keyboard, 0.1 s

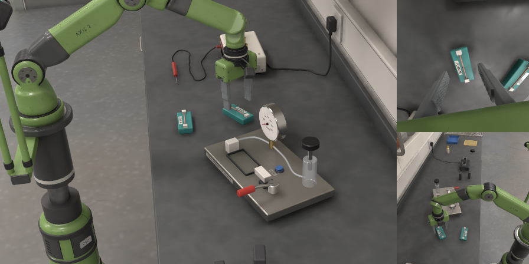R 47 893 1542, 0 100 0, -80 0 -61, 64. Camera 941, -4 54 84, 100 7 0

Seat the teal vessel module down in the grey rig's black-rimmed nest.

> f10
